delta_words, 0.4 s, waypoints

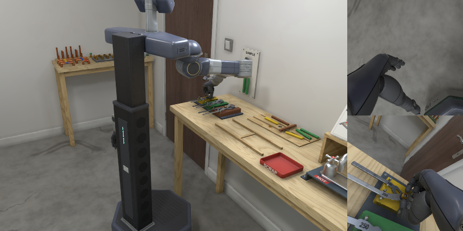R 226 718 1890, -2 100 3, -44 -4 90, 9, tips 18 30 107, 18 64 108, 6 43 74, -10 40 66, -22 39 60. L -376 1117 1924, 26 88 -40, 49 -48 -73, 96, tips 15 12 123, 21 -106 124, 4 -106 125, -13 -107 122, -28 -104 102. Base. Camera 1612, 0 41 91, 100 0 0

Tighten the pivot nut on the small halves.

R ccw 40 close 7t500505500i501495500m500500500l501500499 L up 1 B500500500
